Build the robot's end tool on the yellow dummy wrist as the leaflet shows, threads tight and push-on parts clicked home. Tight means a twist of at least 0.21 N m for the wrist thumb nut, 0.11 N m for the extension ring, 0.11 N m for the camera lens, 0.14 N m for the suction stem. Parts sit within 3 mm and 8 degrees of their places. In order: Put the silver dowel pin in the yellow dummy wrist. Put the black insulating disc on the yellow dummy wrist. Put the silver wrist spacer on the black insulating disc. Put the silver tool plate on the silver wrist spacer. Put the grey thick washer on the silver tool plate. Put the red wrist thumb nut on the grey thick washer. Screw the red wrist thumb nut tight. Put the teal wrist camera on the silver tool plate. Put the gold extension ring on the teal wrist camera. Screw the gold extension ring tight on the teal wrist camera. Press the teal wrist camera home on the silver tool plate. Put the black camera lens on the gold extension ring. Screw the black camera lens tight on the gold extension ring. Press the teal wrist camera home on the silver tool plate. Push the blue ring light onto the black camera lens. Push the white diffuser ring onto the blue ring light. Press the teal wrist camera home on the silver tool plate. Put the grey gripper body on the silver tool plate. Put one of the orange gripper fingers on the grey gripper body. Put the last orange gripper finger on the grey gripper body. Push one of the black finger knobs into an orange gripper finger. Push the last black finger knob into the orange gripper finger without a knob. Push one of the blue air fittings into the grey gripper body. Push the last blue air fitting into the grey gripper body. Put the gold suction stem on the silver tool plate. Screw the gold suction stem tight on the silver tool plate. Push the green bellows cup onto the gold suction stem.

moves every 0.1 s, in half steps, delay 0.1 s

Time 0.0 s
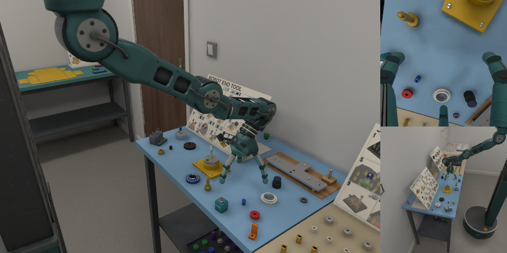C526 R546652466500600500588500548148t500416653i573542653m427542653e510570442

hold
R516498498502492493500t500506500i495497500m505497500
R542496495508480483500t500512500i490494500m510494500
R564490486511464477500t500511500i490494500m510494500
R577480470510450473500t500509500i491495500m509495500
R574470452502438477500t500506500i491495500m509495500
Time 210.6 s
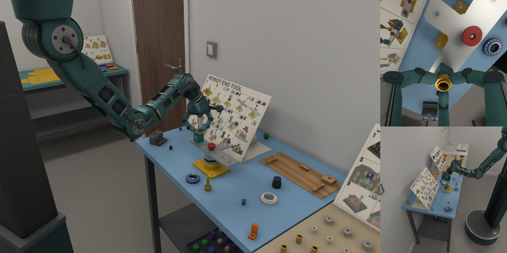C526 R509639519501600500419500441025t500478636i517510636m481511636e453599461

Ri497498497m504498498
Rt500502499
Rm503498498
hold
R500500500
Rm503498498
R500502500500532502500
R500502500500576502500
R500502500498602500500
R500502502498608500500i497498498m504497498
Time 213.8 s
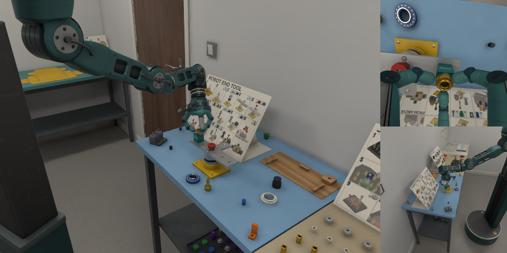C526 R510639520500600500468500595033t500475635i522512636m479512636e466572484

R498500500500404500500
R498500499500394500500
R498500499500392500500
R498500499500392500500m499500500
R500500498500392500500t500499501
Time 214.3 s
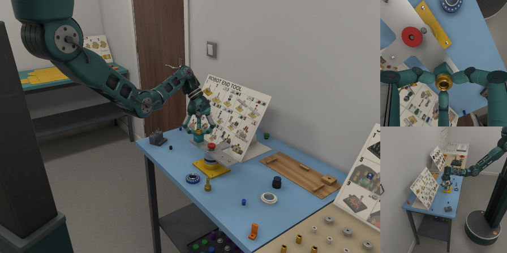C526 R509639520499600500406499535033t500475635i522512636m479512636e456591473

R500500498500392498500i501500501
R500500498502394500500
R500500498502394500500
R500498498502416500500
R502500500500458500500
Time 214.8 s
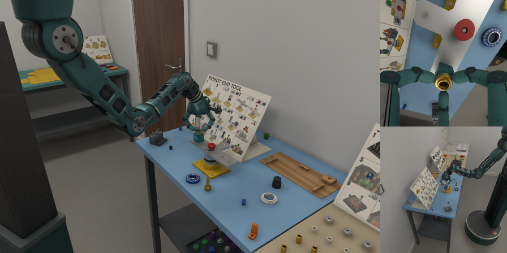C526 R509639520500600500417500445034t500474636i522513637m478513636e453599461

R502500500500490500500
hold
hold
Rt500505500i495497500m504498501
hold
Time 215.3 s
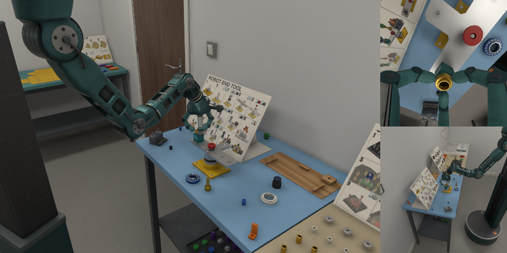C526 R509639520500600500419500441033t500475636i521512637m479512636e453599461

Rt500505500m504498500
Rt500504500i499500500m505497500
Rt500500499i497499498m503498498
Rt500501497i494497496m505497496
Rt500501498i495497497m504498497
Rt500501499i496498498m503499498
hold
R500502500
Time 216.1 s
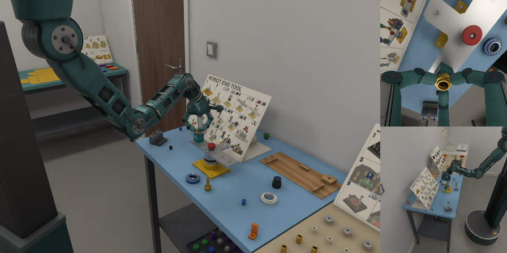C526 R509639520500600500419500441025t500478635i518510636m482510636e453599461

R500504500500524500500
R500504500500566500500
R500504502498598500500t500502499
R500502502498608500500i496497498m504498498
R502502501500608500500m504497498
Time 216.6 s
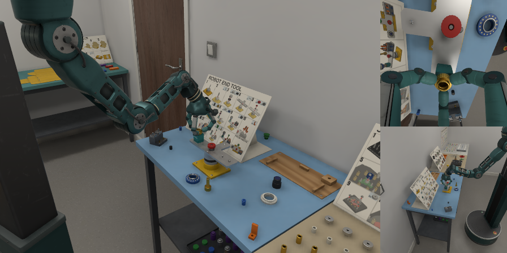C526 R509639520500600500400500510025t500478635i518510636m482510636e454595468

R502504501500608500500i496497498
R502502501498610500500i496497498
R502502501498608500500i495497498
R504502501498606500500
R504502501498602500500
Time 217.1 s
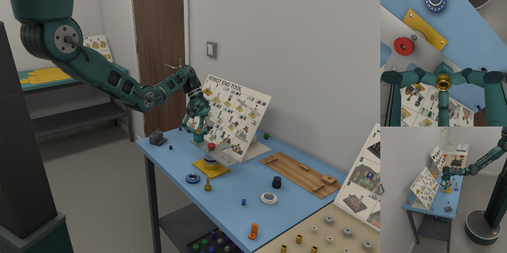C526 R509639520500600501446500584025t500479635i518510636m482510636e462580481

R504502499498584500500i495496497
R504502499500546502500i495496497
Ri495496497
R504502499500502502500i495496497
Ri495496497
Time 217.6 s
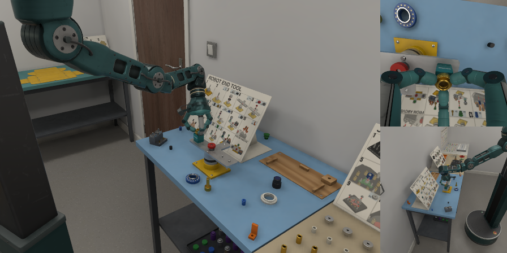C526 R509639520500600500483500599025t500479635i518510636m483510636e467570485

Ri495496497
R502500500500500500500i495496497
Ri495496497
Ri495496497
R502502500i495495497
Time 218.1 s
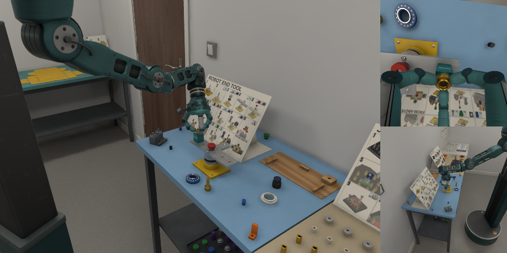C526 R509639520501600500483501599025t500479635i518510636m483510636e467570485

Ri497497498m502498499
Rt500501500i499499500m501499500
Rt500499500i501500500m499500500
Rt500498500i501501500m499501500
Rt500497500i501501500m498501500
Rt500497500i502501500m497501500
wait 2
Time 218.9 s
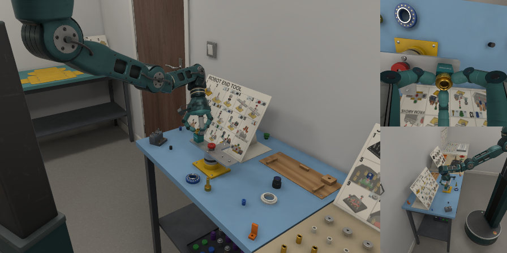C526 R509639520501600500483500599031t500475635i521512637m480511636e467570485

R500500502500490502500
R500500502500450502500
R500502500500410500500
R497502497500394500500
R497500497500392500500
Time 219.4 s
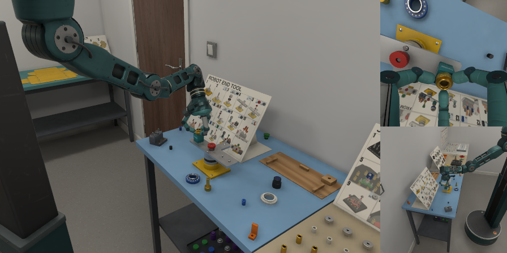C526 R510639520499600500434499575033t500475635i522513637m479512636e460583479

R497500497500392498500
R498500499500392498500m499501500
R498500499500392500500t500500501i501500500
R500500498500392500500
R500500498502394500500t500500501
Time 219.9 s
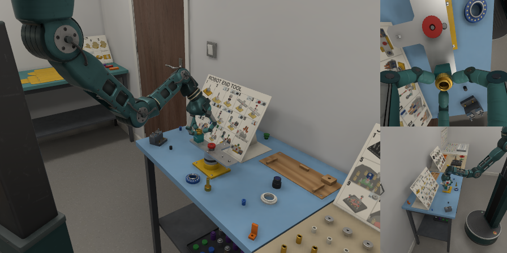C526 R509639520500600499400500493034t500475636i522513637m478512636e453597466

R500498500502404500500
R502498500502442500500
R502500500500480500500
hold
hold
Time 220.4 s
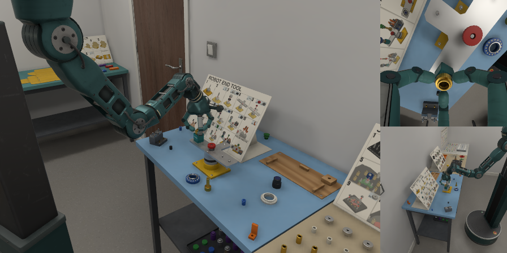C526 R509639520500600500419500441034t500475637i522513637m478513636e453599461

hold
Rt500501500i499500500
Rt500505500i495497500m504498500
hold
Rt500504500i495497500m504498500
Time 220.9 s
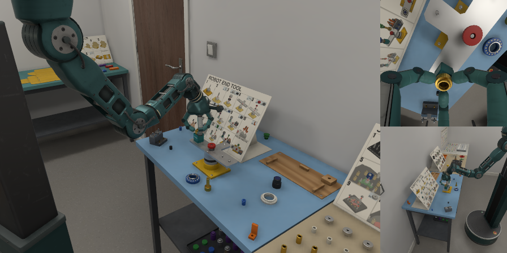C526 R509639520500600500419500441027t500479637i519511637m481511637e453599461

Rt500499500i499500499m500500501
Rt500502498i495497496m504497497
Rt500506496i490494493m509495494
Rt500508495i488493492m512493492
hold
R500500500500528500500
R500502500500572500500
R500502500500598500500
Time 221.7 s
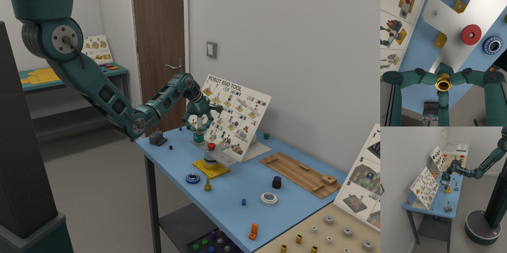C526 R509639520500600500411500454024t500479635i518510636m482510635e453598463

R500502500500606500500
R502502500500608500500
R502502501500608500500
R502500501498608500500
R502500501498608500500
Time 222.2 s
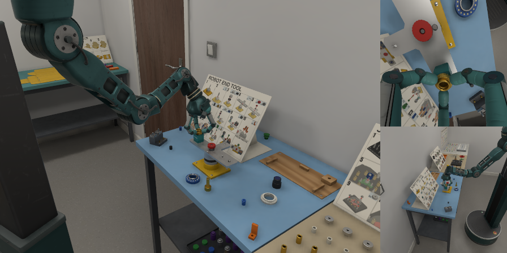C526 R509639520500600500413500550024t500480635i518510636m482510635e458587476

R502502501500608500500
R504502501500606500500
R504500501500580500500
R504500501500538502500
R504500501500510502500
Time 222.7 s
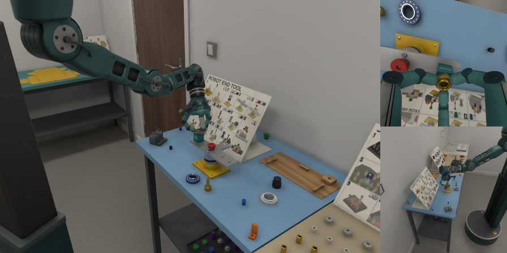C526 R509639520501600499481501598024t500480635i518510636m482510636e467570485

hold
hold
R502500500500500500500
hold
hold
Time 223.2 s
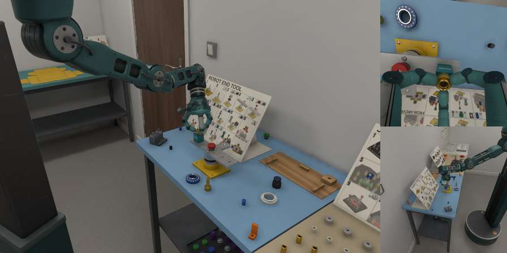C526 R509639520500600498483502599024t500480635i518510636m482510636e467569486

hold
Rt500504498i493496496m507496496
Rt500501500i499499500m501499500
Rt500499500i501500500m499500500
Rt500498500i501501500m499501500
Rt500497500i502501500m498501500
Rt500497500m498501500
Ri502501500m497501500
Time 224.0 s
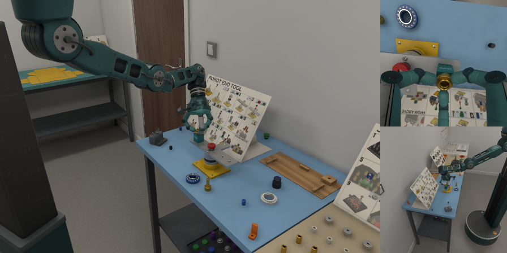C526 R509639519500600499483501599030t500477635i521512636m480511636e468569486

hold
Rt500499500i501501499
hold
Ri501500500
Rt500499501
R498500500502488500500
R500500500502460501500
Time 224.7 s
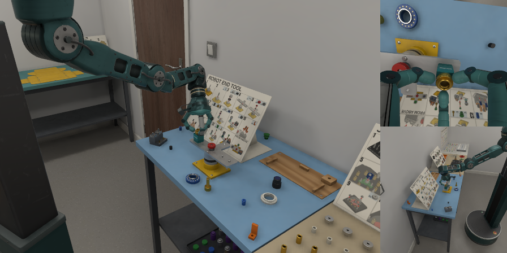C526 R509639520500600500480500598034t500475636i522513636m478513636e467571485

R500502500500438502500
R500502500500424500500
R500502500501408498500
R498500500500398500500
R498500499500394500500
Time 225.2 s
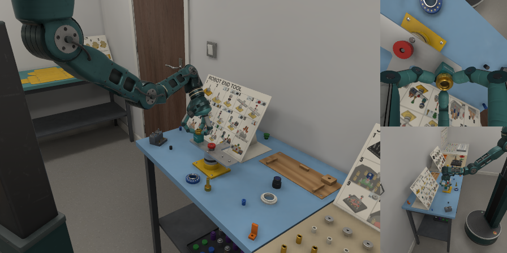C526 R509639520499600500418499557034t500475636i522513636m478513636e458587476

R498500499500392500500
R499500496500392500500
R500500498502392500500
R500502498502394500500
R500500500501410498500
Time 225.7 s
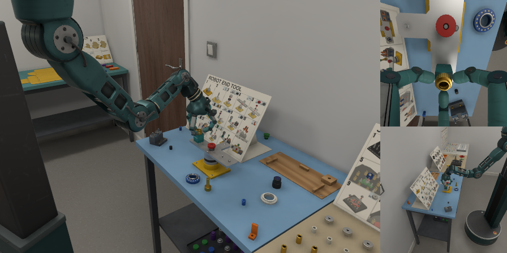C526 R509639520500600500408499460034t500475636i522513636m478513636e453598463

R502500500502450500500
hold
hold
hold
hold
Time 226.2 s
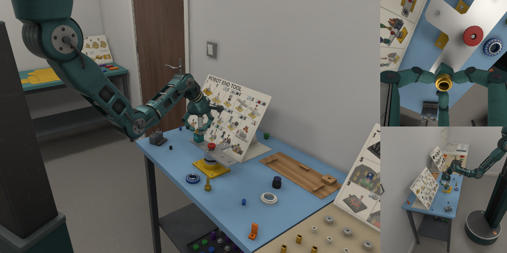C526 R509639520500600500419500441034t500475636i522513636m478513636e453599461

Rt500505500i496498500m503498500
Rm504498500
Ri496498500m504498500
Rt500499500i496498500m501499500
Rt500500499i499499499m502499499
Rt500504497i494497496m506496496
Rt500506496i492495494m509495494
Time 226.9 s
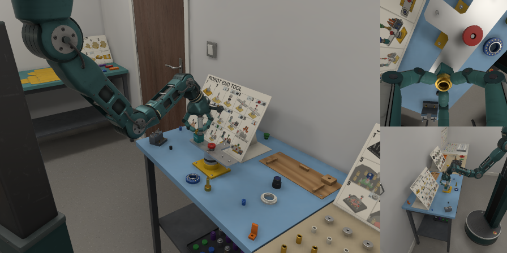C526 R509639520500600500419500441025t500479635i518510635m482510635e453599461

Rt500505497m508495495
R500500500500516500500t500504498i493496496
R500500500498558500500
R500500500498594500500
R500500502500606500500t500505497i492495495m508495495
R500500502500608498500t500506497m510494494
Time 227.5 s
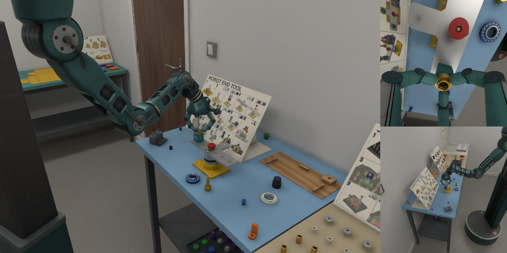C526 R509639520499600500401499486024t500479635i517510635m482510635e453596467

R502502501500608498500t500507497i490494494
R502502501498608500500t500506497i491494494m509494494
R502504501499608502500m510494494
R502504501500608500500i490494494
R502506501500606500500i489493493
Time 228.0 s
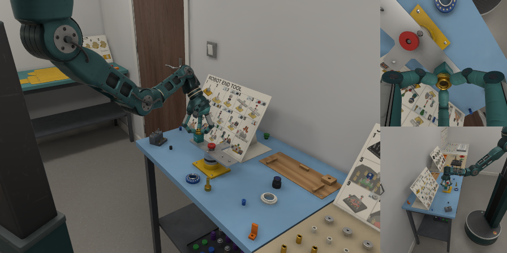C526 R509639520500600500435500576024t500480635i518510635m483510635e461581480

R502506501499592502500
R502506501499554502500
R502506500500520502500
hold
hold
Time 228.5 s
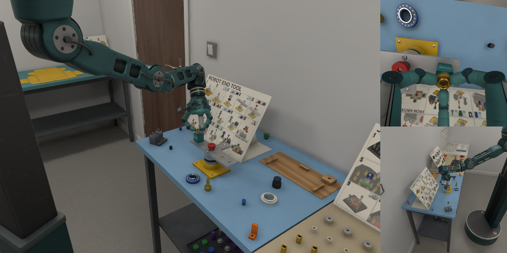C526 R509639520501600500483501598024t500479635i518511635m483510635e467570485

R502500500500500500500
hold
hold
hold
R500500500500500500500
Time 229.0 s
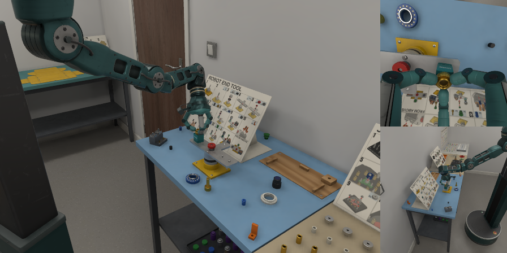C526 R509638520501600499483501598024t500479635i518510635m483510635e467570485

hold
Ri490492493m509494494
Ri490492493m509494494
Rt500506497i491493494m508495495
Rt500502499i496497498m503498498
Rt500499500i501500500m499500500
hold
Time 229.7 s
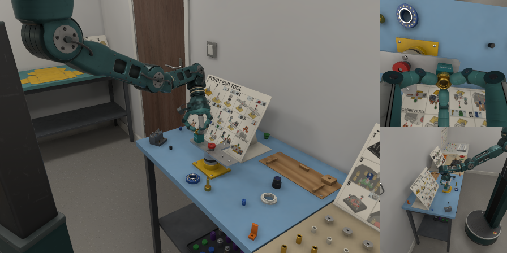C526 R509638520501600499482501598024t500479636i518510636m483510636e467570485

Rt500498500i502501500m498501500
Rt500498500
hold
R500504500t500499500m499501500
R500512500502500501500m499501501
R500512500t500499501i501500501
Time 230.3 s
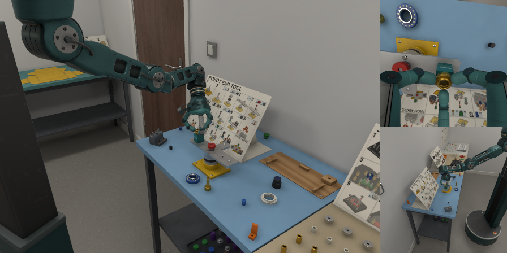C526 R509640520501600499483501598029t500477636i520512636m481511636e467570485

R500510500
R500510500
R500510500
hold
hold
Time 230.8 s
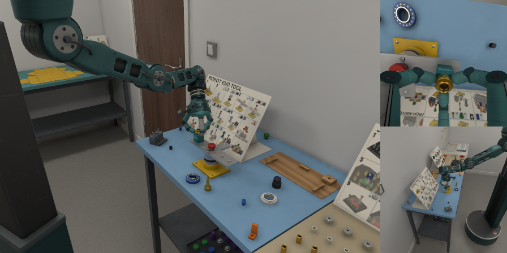C526 R509641520501600500483500598030t500476636i520512636m480511636e468568486

R500506502t500498501i502501501m498501500
R500502500t500491501i508504501m493504500
R500500500500492500500t500490501i509505501
R500496500500482500500i509505502
R499486502500472500500t500499500i507504502
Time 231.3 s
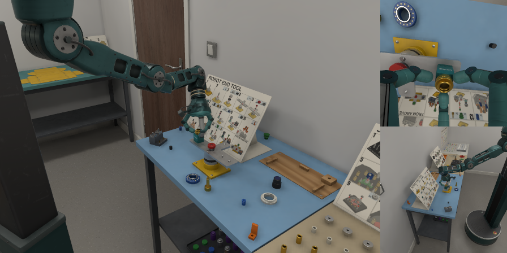C526 R510641520500600500479500598044t500468637i526515636m474515636e467571485

R499478502500466500500i502501501
R500474500500466500500t500502500i498499500
R502474493500466500500i497498499
R516480467500466500500
R532488438500470500500
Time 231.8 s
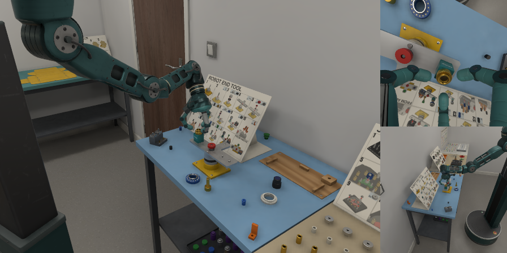C526 R510634519500600500450500586046t500469637i528516637m473515636e462581479

R538494424500476500500
R537498427500480500500
R530500439500486500500
R524502455500492498500
R513502476498496499500
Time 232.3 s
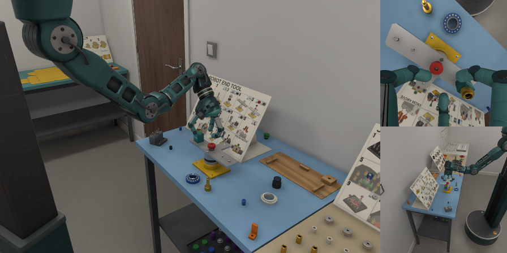C526 R520633500500600501434500575046t500469637i527516636m473515636e463591467

hold
R500500500500500500500
hold
hold
B501500499
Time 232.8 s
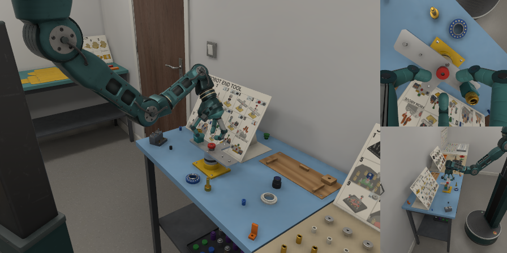C526 R520633499500600500433500574046t500469637i527516636m473515636e463591466

B506500492
B516500477
B528499461
R507504504 B539498447
B546498438
